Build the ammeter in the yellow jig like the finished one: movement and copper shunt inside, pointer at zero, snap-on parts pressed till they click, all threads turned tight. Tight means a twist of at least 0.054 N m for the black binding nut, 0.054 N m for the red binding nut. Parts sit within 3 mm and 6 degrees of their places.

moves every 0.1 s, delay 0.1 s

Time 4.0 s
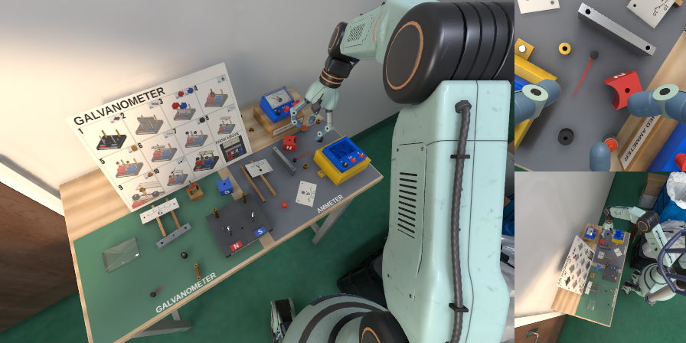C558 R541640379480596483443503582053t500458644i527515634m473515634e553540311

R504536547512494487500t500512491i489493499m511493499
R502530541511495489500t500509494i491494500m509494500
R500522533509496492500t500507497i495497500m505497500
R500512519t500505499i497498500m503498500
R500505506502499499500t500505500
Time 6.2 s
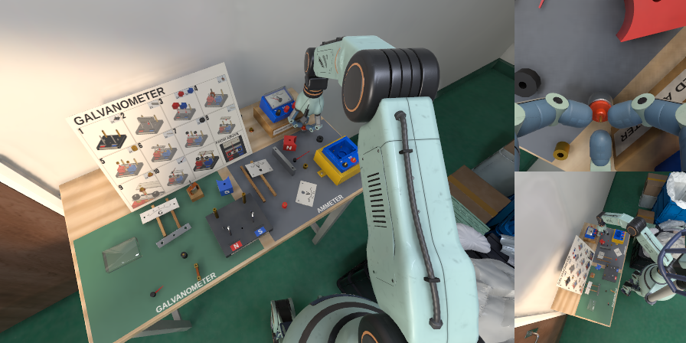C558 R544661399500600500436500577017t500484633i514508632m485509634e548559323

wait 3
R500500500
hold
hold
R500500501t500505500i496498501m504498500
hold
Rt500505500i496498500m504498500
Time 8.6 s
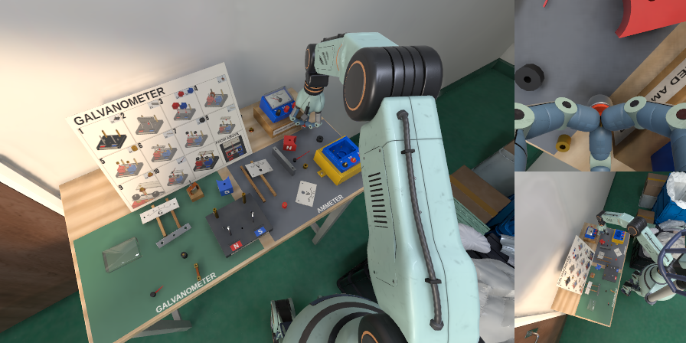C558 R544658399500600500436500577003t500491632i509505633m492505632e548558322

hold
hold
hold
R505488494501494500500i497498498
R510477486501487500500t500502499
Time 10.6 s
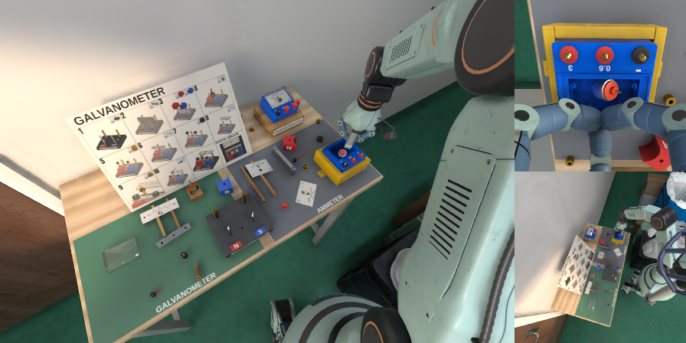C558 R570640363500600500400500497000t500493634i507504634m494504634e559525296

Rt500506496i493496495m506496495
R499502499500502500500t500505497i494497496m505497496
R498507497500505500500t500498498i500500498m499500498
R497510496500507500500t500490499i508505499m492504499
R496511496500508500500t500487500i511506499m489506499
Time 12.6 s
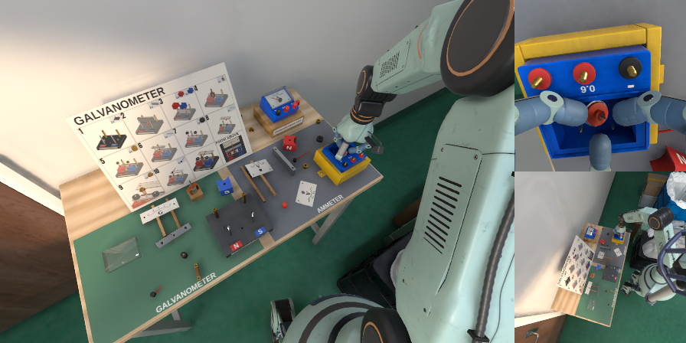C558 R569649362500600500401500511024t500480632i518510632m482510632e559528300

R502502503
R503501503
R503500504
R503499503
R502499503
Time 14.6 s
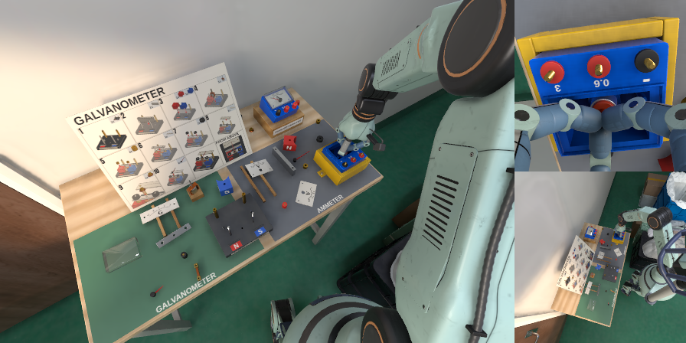C558 R571650364500600500401500511001t500494633i508505633m493505633e560529301

Rt500502498i495497498m504497497
hold
hold
R499500500t500501499i498499499m501499499
R499500499t500501500i500500499m501500500
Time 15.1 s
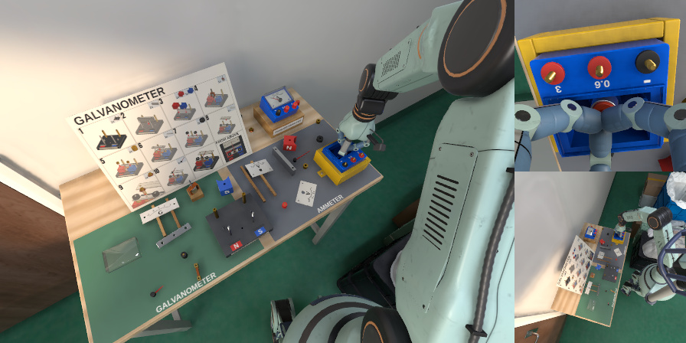C558 R571650364500600500401500511000t500494632i507504632m494504633e560529301

R499499498t500498500i502501500m498501500
R499499498t500496500i504502500m496502500
R499499499t500490500i508505500m493504500
R499499500i505503500
R500499500
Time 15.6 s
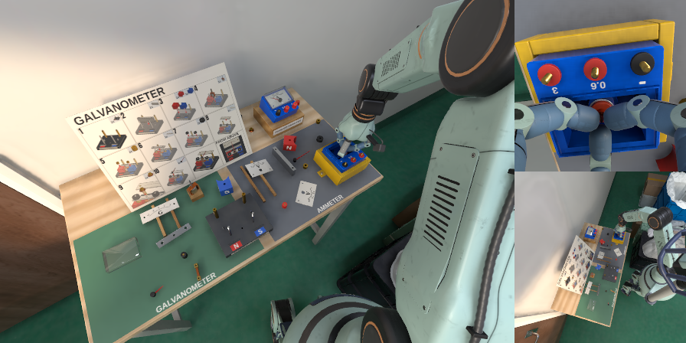C558 R570649363500600500401500511009t500488632i512507632m490506633e560528301

Rm498501500
Rt500499500i500500501
hold
R500499500
R500496500
R500492500
R500488500
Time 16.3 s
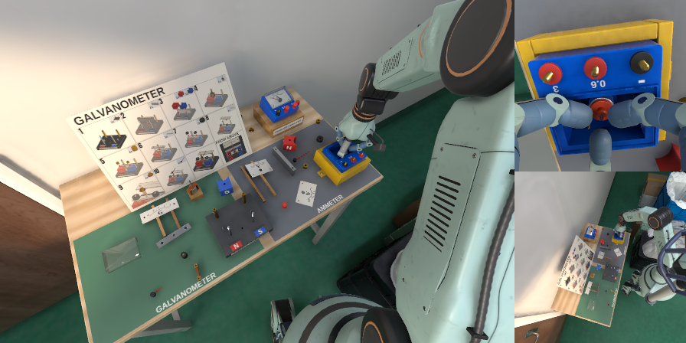C558 R570648363500600500401500511016t500484632i514508633m487508633e560528300

R500484500
R500476500
R500472500
R500481500
R500493500
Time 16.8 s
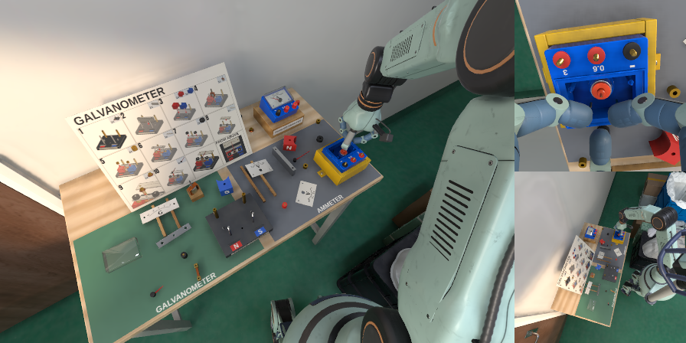C558 R570638363500600500401500511015t500484632i514508633m487508633e559523295

hold
hold
Rm499500500
Rt500492507i507504506m493504506
Rt500472515i524514515m475514515
Rt500451516i543525516m457525516
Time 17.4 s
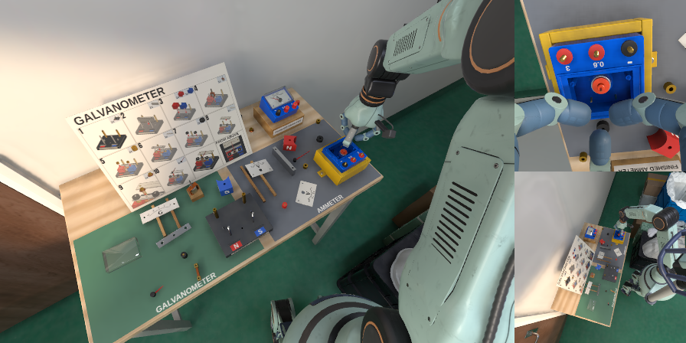C558 R570636363500600500401500511022t500481636i517509636m484509636e559523294

Rt500445508i545526509m455526509
Rt500459500i537522500m463522500
hold
Rt500492498
hold
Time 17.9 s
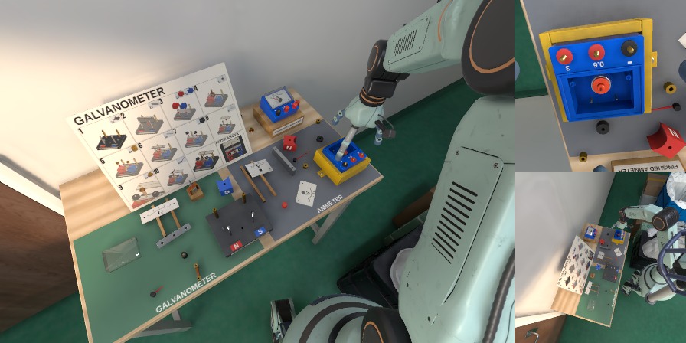C558 R570636363500600500401500511142t500420647i569540647m431540648e559523294

hold
hold
R493490494502510502500t500506500i496497500m504497500
R484479487504521504500t500512500i490494500m510494500
R473478477503534508500t500512500
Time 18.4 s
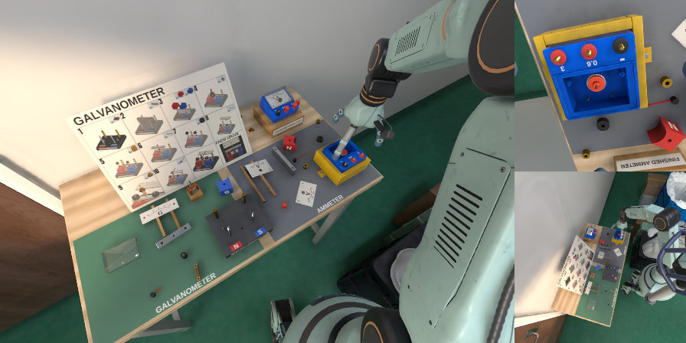C558 R568633361498600502402498521142t500421647i568539647m432540647e558521292

R465484470500546512500t500509499i491495499m508495499
R461489467497552514500t500506499i491495499m508495499
R460493466495552514500t500505500i491495500m509495500
R460496466492552514500t500505500i490494500m510494500
R459498465489552515500t500507500i489494500m510494500
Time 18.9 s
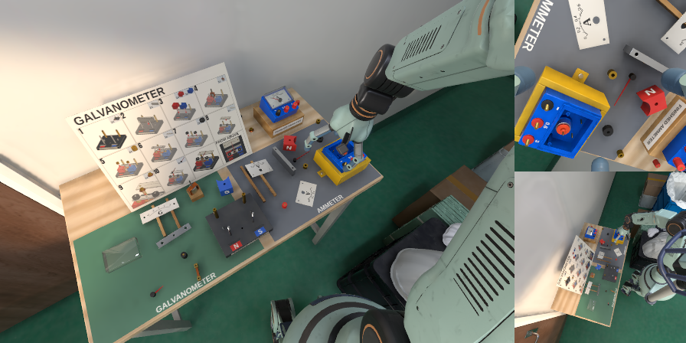C558 R546626343480597509465484592107t500435647i552530647m448530647e554510272

R458500465487551515500t500508500i490494500m510494500
R458501465485551515500t500508500i490494500m510494500
R458502465483550514500t500508500i490494500m510494500
R457504464481549514500t500508500i490494500m510494500
R456505463479549513500t500508500i490494500m511494500
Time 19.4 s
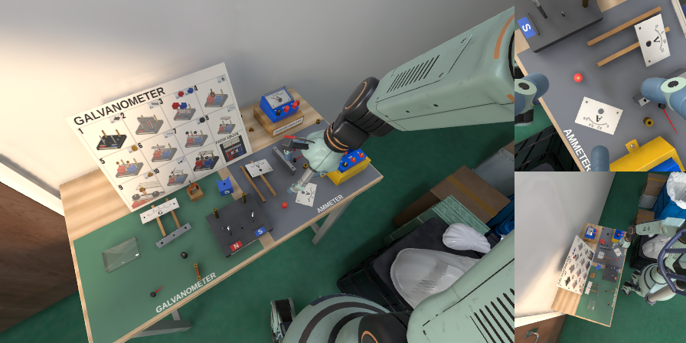C558 R525627326465593510549509587080t500446647i539522647m461522647e551507261

R456506464477548512500t500509500i496497500m505498500
R454507463474547511500t500512500i496498500m505497500
R454508462472546510500t500512500
R454510462470546508500t500501500i495498499m505497499
R454512462469545506500t500503499i491495498m508495498
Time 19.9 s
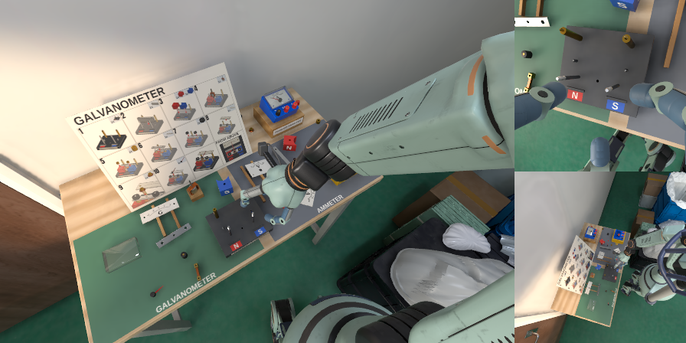C558 R500630306454588504589546506057t500462647i531518647m469518647e549505256

R454514463468544503500t500502500i498499500m502499500
R453516462467544501500t500507499i496498499m504498499
R453518463468544498500t500500501i503502501m497502501
R455521464468544495500t500501500i504502500m496502500
R458526467469543493500i504502501
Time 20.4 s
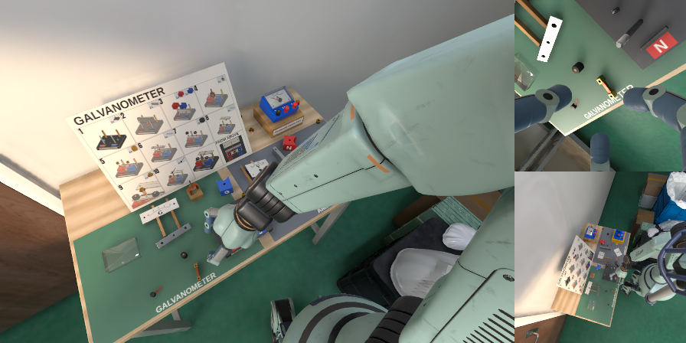C558 R475639286451587492553523419049t500464646i527516646m473515646e539508263

R462530470471543491500
R472532478477537490500t500501500
R483531486483528491500
R492519494490515495500
R498506499496505498500
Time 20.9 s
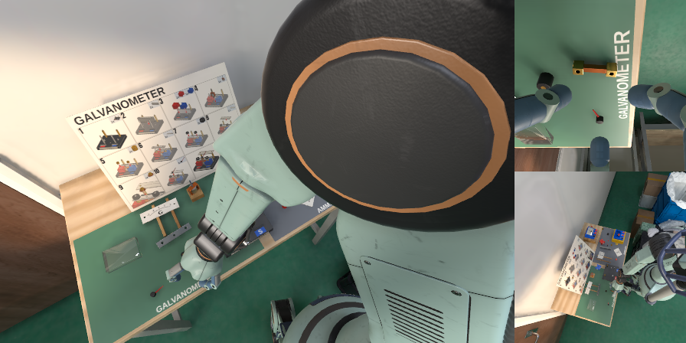C558 R460655274458589484492479403054t500465646i530517647m470517646e518517272

hold
R500500500
R499502500
R497507503
R496512506500501500500
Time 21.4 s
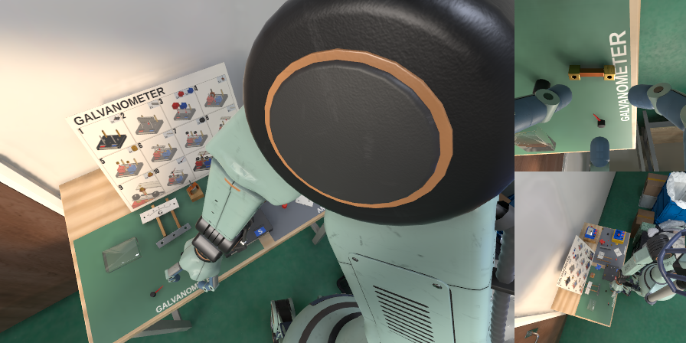C558 R460656274458589483490477403054t500465646i530517647m470517646e515519273

R497513505
R499511502
R500507500
hold
hold
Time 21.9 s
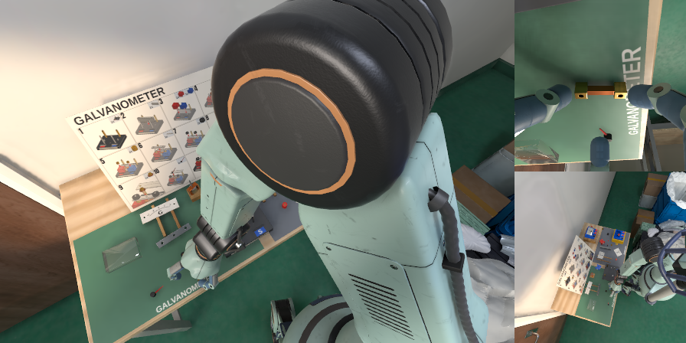C558 R459661276458589484489477403054t500465646i530517647m470517646e511523276

hold
Rt500511500i490494500m510495500
R500500499
Rt500505500i496498499m504498500
Rt500505498i493495497m505497498
Rt500508497i491493496m506496497
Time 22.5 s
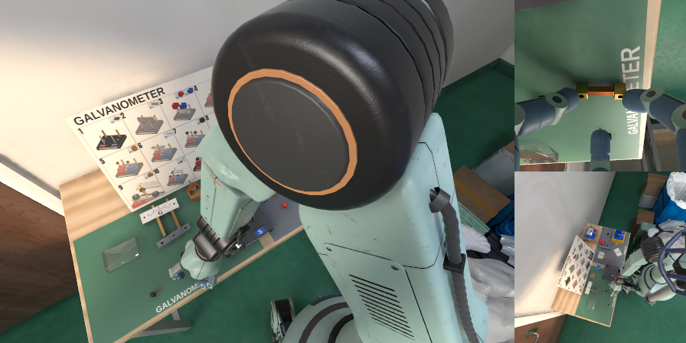C558 R459661276458589484489477403040t500471647i524516647m477513646e511523276

Rt500508498m507496498
R500500500
Rm502499500
hold
Rt500504499i495493498m499501501
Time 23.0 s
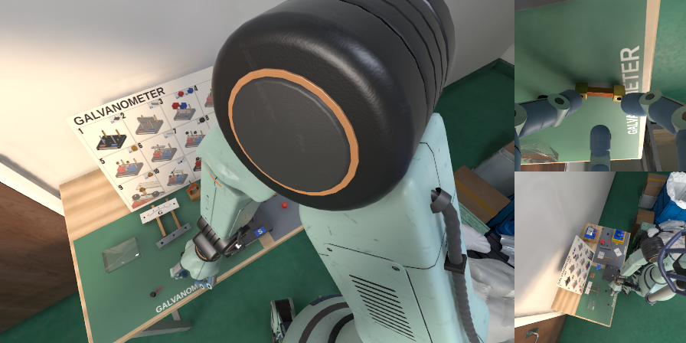C558 R459661276458589484489477403032t500474646i521516646m483510645e511523276

Rt500505498i494492497m499500500
Rm500500499
R499499500m500500499
R499497500t500503499i496494498m498501501
R500493500i497494499m497502502
R500489500
R500490501t500503499
R500495501
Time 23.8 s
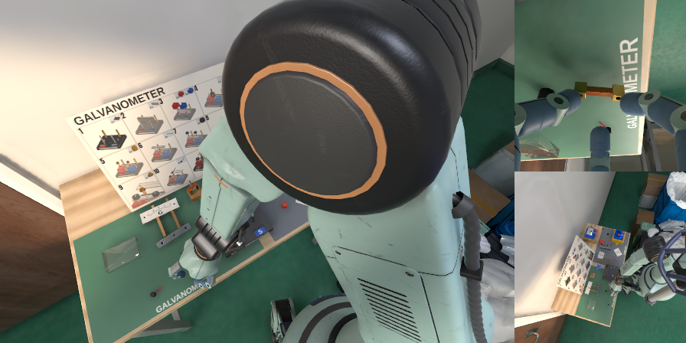C558 R459658276458589484489477403034t500473646i521516647m481511645e513521274

hold
hold
R500486506507491504500
R500472514514482509500
R506465523522472511500
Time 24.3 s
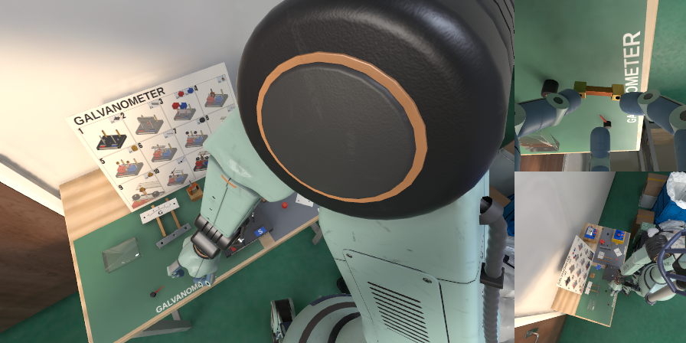C558 R459654277457589485495481402034t500473646i521515647m480511645e516519273

R513465531529464511500
R520469535532460508500
R525474539534459505500t500504499i496494498m501499499
R530480540535460502500t500505499m502499499
R534484541536461499500t500506498i495494497
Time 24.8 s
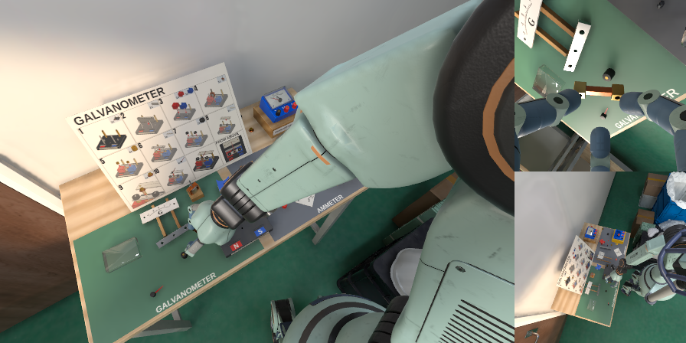C558 R467637294447585500554534423034t500473646i521515647m481511645e534510266

R535488540535462496500i494493497m502499499
R536490540534462493500
R538493540534461490500i495493497
R539496539533461488500
R540498539532460486500
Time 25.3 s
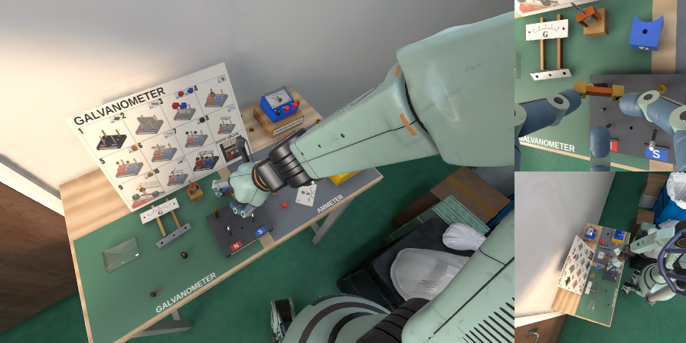C558 R489630318449584518586548518032t500473647i520516646m483510644e545507263

R540499538530460485500
R540500538529460483500
R541502537529460481500
R541503536528459480500
R541504536526458479500
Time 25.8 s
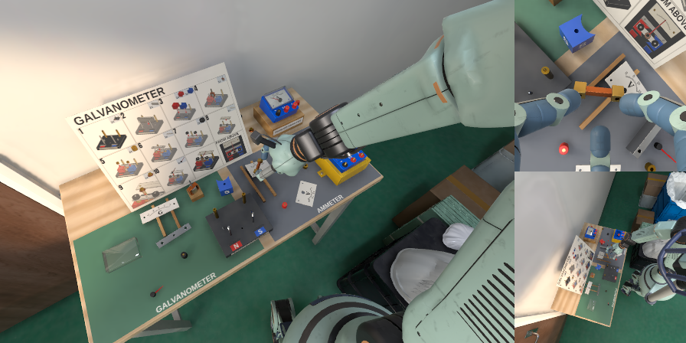C558 R509630337456585529556501583032t500473647i520516646m483510644e548508267

R542505536524458478500
R543506534523457477500
R543507533522457476500
R542507532521457476500
R543508530519456475500
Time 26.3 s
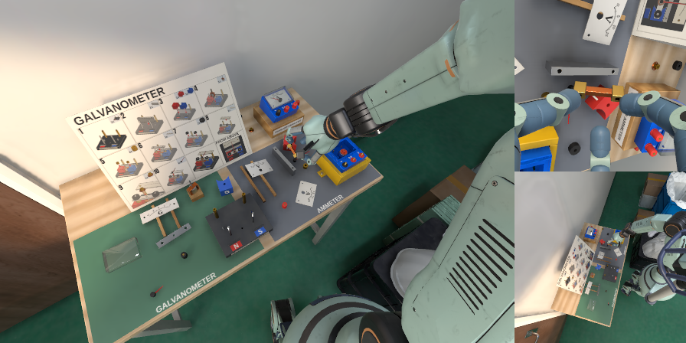C558 R532633356465586536473453584032t500473647i520516646m483510644e553513278

R544510528518457475500
R545512525517457475500
R544513520514458476500
R539513510510465480500
R530512499506475486500
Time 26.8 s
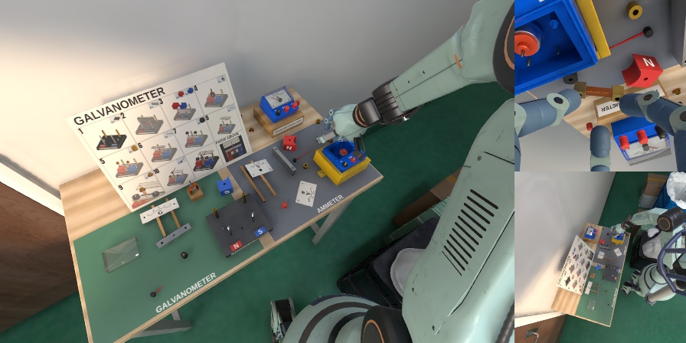C558 R559639371474588539406468511032t500473647i520516646m483510644e562520290

R517507496503487492500
R505502498501496497500
Rt500505498i496494498m499500500
Rt500504499i498495499m498501501
R499501500500499499500
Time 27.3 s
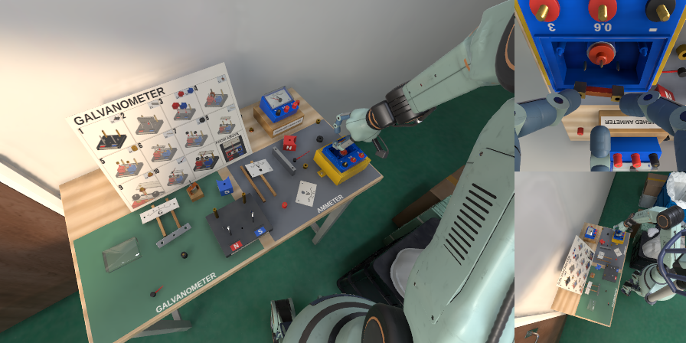C558 R566641370476589539403477493032t500473647i520516646m483510644e564521291

R498506498501494498500
R497511497502490497500
R498511498501492497500
R499507499
R500503500
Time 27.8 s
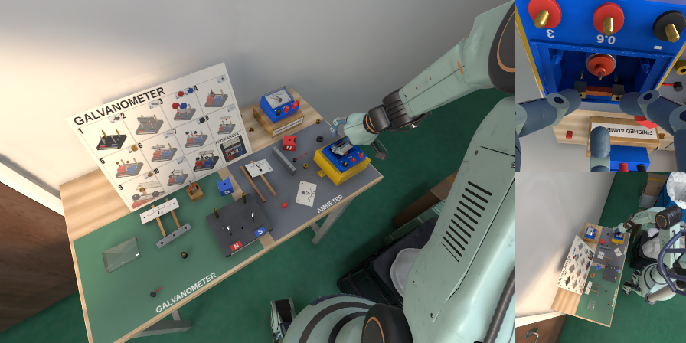C558 R565645369476589538403481483034t500473647i520515647m481511645e564523293

hold
hold
R501500500500502500500
R501500500500503501500
hold
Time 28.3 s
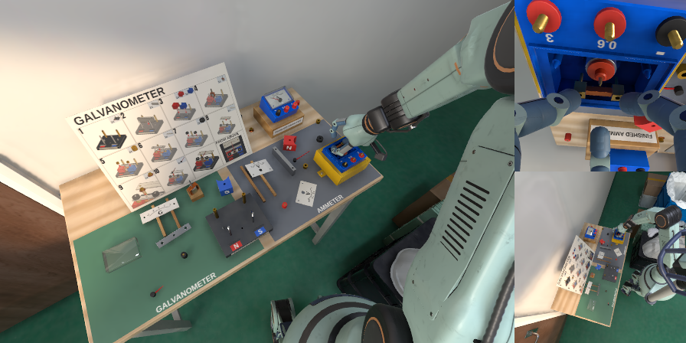C558 R565646369476589538403481483034t500473647i520515647m481511645e564523293

hold
hold
R500501500
R500502500
R500503500
hold
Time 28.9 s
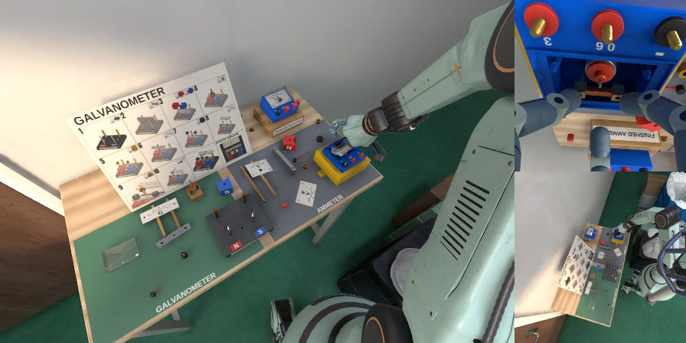C558 R565646369476589538403481485034t500473647i520515647m481511645e564523294

R500502500
R500502500
R500502500
hold
hold
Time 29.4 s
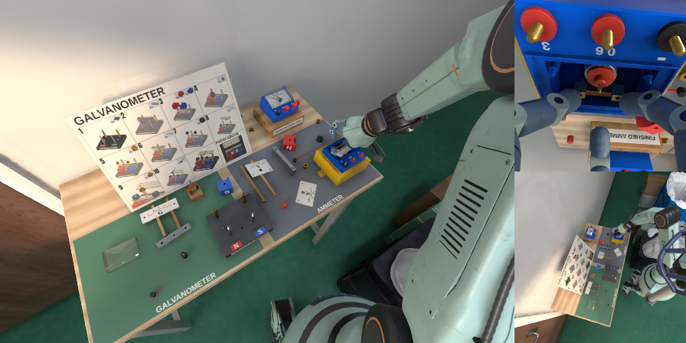C558 R565647369476589538403481485034t500473647i520515647m481511645e564524294

hold
Rt500503499i498495499m499501501
Rt500501499i501497499m497502501
Rt500499500i503499500m495503502
Rt500498500i504499500m495503501
Ri504500500
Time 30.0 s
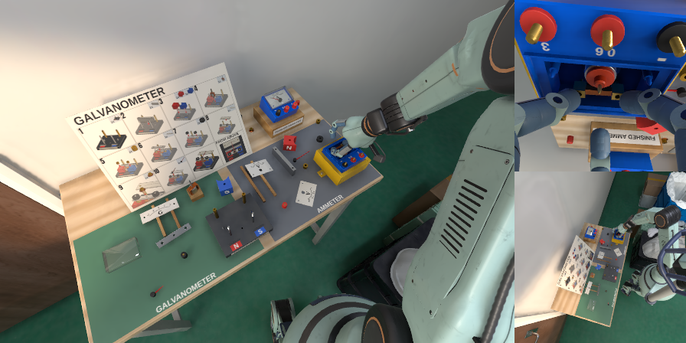C558 R565647369476589538403481485037t500472647i522514647m478513646e564524294

hold
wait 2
R500499501
R500497501
R499496501497500498500t500505500i496498500m504498500
R498496502492500495500
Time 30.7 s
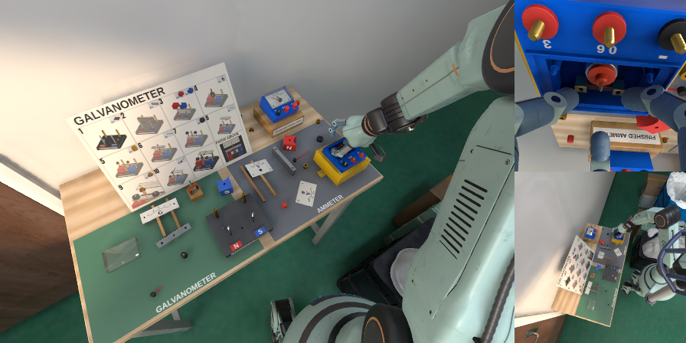C558 R565647370476589538403481485042t500471647i525514646m475514647e564524294

R498497503489500493500t500505500m504498500
R499498504487500492500t500501500i499499500m501499500
R500499503486500492500t500508497i490494496m510494496
R499499503486500491500t500501500i498499500m501499500
R499500502487500491500t500507498i492495497m508495497
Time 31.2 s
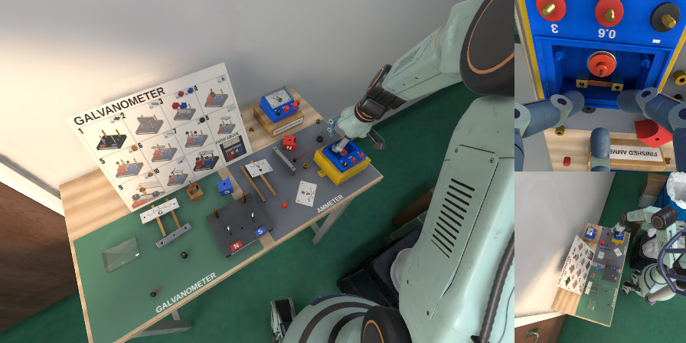C558 R565646370488597519401490488031t500477646i521512646m480512646e561525297

R499501502487500492500t500497501i503502502m497502502
R499501502490500494500t500498501
R500500501495500497500
hold
hold
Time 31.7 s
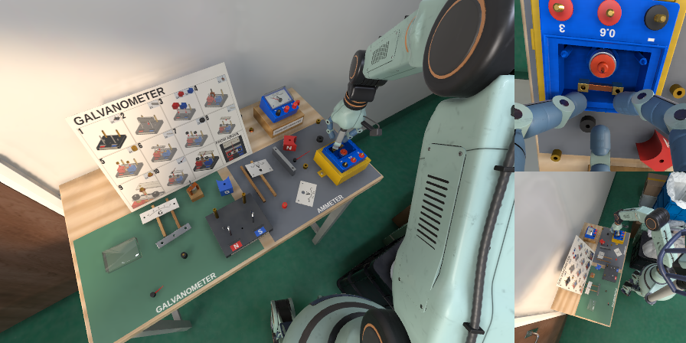C558 R565646371500600500401500489028t500478647i519511646m481511647e557530303

hold
R500507500
R501512499
R501512499
R500508499
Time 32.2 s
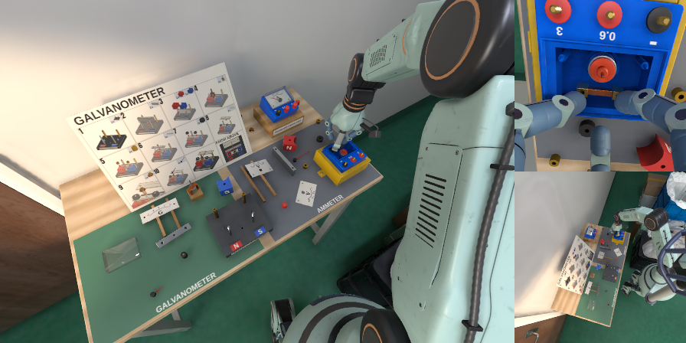C558 R565648370500600500401500489029t500478647i520511647m481511647e558532304

R500507500
R500509500
R500512500500500500500
R499514500i500499501
R499514500
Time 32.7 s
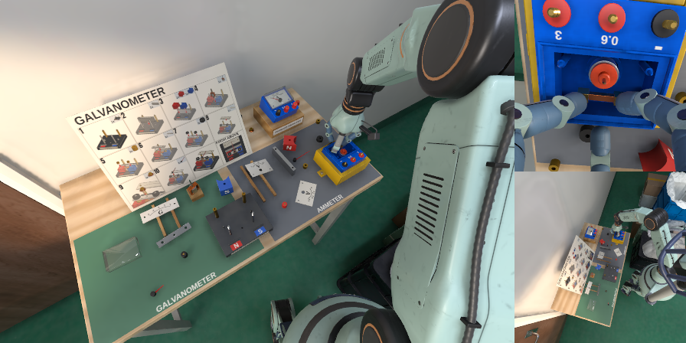C558 R565650371500600500401501489029t500478646i520512646m481511647e558532305

R499513500t500501500i498498500m504498498
R499506500t500506498i492495497m510494495
R499499500t500511496i486491494m515491492
R499491500t500513495i484490492m515491492
R500484500t500507498i493495497m509494496
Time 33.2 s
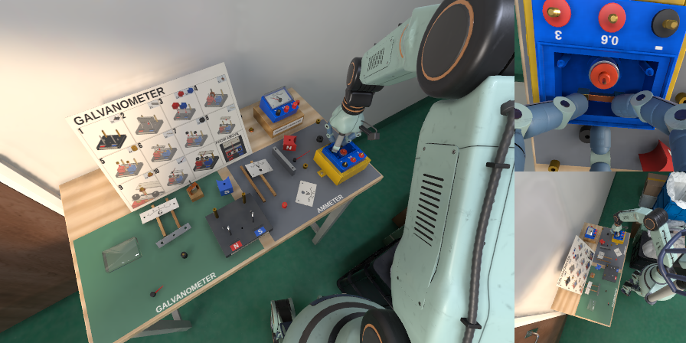C558 R565649370501600499401500489014t500483644i512507642m488508644e557531304

R500487500t500500501i504503503m501499501
R500494501t500497502i508507505m499500502
Rt500497501i508507504m498500501
Rt500500501i504503502m501499500
Rt500496501i505503502m494503501
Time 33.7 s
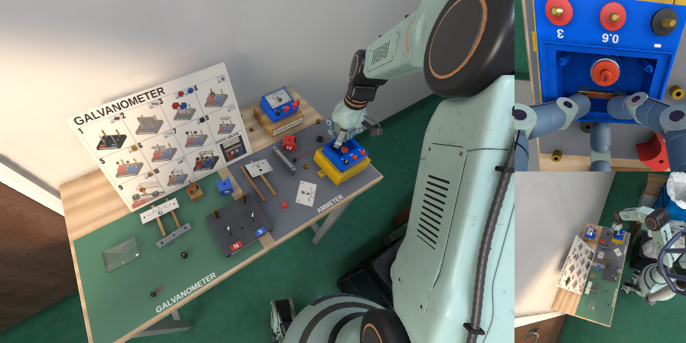C558 R565645370500600500401500489019t500481646i515509645m486508646e557530302

R500501499
R500499499
R500493500
R499486499501502500500t500493500i506503500m494504500
R495478493504511500500t500482500i516509500m484509500
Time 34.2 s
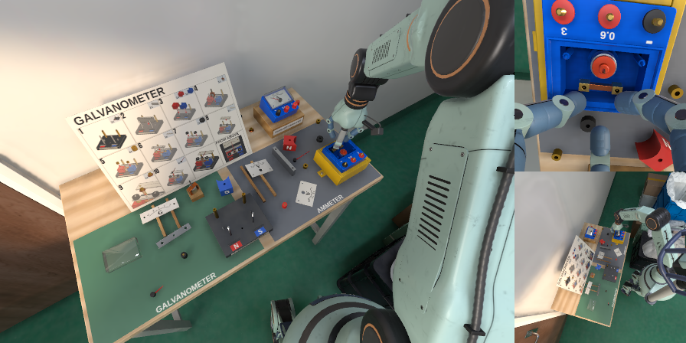C558 R565644370500600500401500489029t500478647i519511646m481511647e557529302

R490476484508523500500t500480500i517510500m483510500
R483486472510536502500
R477499462510546504500
R474509460507550507500
R474516461504551509500
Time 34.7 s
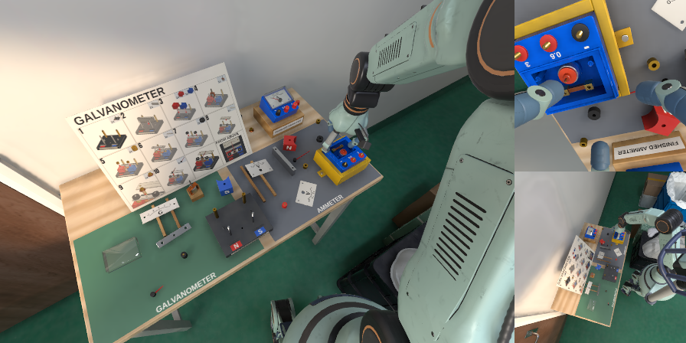C558 R558637360501599514408496538069t500457647i536521647m464521647e554517287

R476521463500551509500
R477523464496551509500
R477526465492550508500
R479528468490548506500
R482528474490543503500
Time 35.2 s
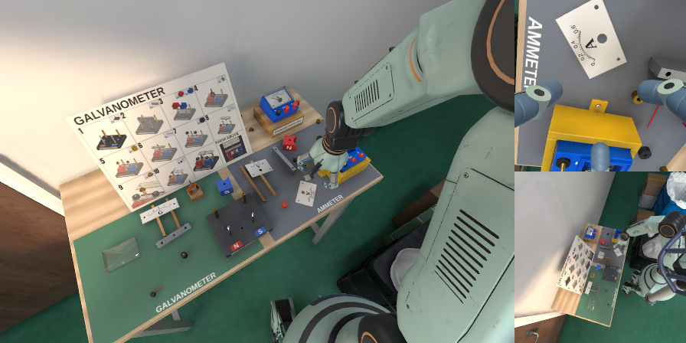C558 R544650338500599510487490599070t500457647i537522647m463521647e548516284

R487525482491534501500
R493515490495520501500
hold
hold
hold
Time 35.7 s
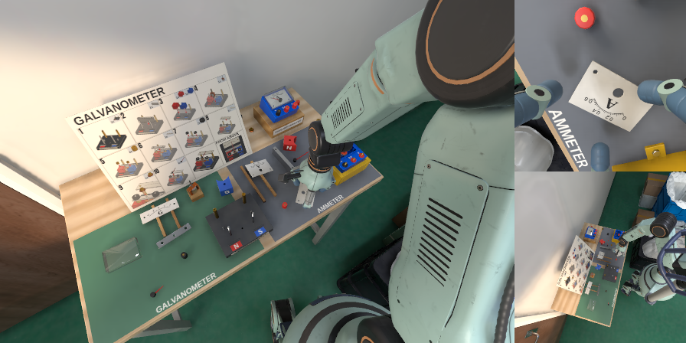C558 R539658331500600500528500596070t500457647i537522647m463521647e546520289

R499508501499500500500
R498515502499501500500
R499517502500501500500
R500513501
R500507499
